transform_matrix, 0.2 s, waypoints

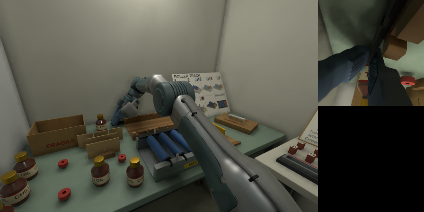R 787 87 15, 2 61 -79, -100 3 0, 5. Base. Camera 60 212 377, 82 -46 -34, -48 -88 3
matrix: -0.022 -1.000 0.018 0.787 -0.792 0.028 0.609 0.087 -0.610 -0.001 -0.793 0.015; gripper: 0.005
base: 0.000 0.000 0.000

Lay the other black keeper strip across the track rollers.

matrix: -0.025 -0.999 0.022 0.787 -0.792 0.033 0.609 0.088 -0.609 -0.002 -0.793 0.043; gripper: 0.000
